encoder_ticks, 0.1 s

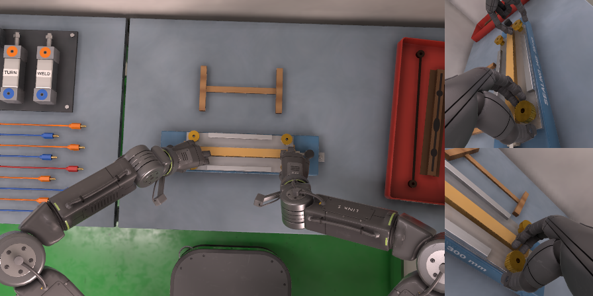R joints 122 34 -129 124 62 -62 102, 487 -111 69, -2 0 -100, 100 -7 -2, 35, tips 12 15 105, 20 63 106, 5 64 105, -8 34 56, -18 32 50. L joints 120 44 -131 109 121 -32 -26, 491 116 68, 0 2 -100, -36 93 2, 35, tips 13 -16 104, 20 -63 105, 5 -63 105, -8 -34 55, -18 -33 50. Torso joints 599. Base. Camera 404 35 1240, 11 1 -99, 3 -100 0
3440,2429,583,3455,2758,1346,3211,35,12,15,105,20,63,106,5,64,105,-8,34,56,-18,32,50,3410,2550,559,3287,3424,1684,1749,35,13,-16,104,20,-63,105,5,-63,105,-8,-34,55,-18,-33,50,599,0,0,2048

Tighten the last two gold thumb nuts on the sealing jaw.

3408,2538,606,3459,2733,1492,2907,36,12,15,105,20,64,106,5,64,105,-8,34,56,-17,32,50,3533,2482,406,3366,3215,1830,2162,35,13,-15,104,21,-63,105,5,-63,105,-8,-34,55,-18,-33,50,600,0,0,2048
